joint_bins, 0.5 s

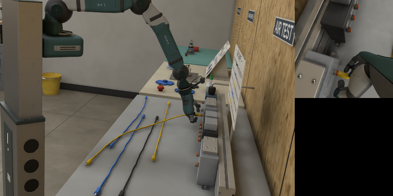R joints 30 75 76 10 129, 638 -312 47, 78 9 -62, -54 -40 -74, 14, tips 17 26 106, 17 68 107, 7 44 74. Torso joints 857. Base. Camera -503 -1451 582, 57 77 -28, 82 -57 9

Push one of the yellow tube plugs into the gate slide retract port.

132 108 164 103 118 37 128 128 128 128 127 128 127 128 127 128 128 128 128
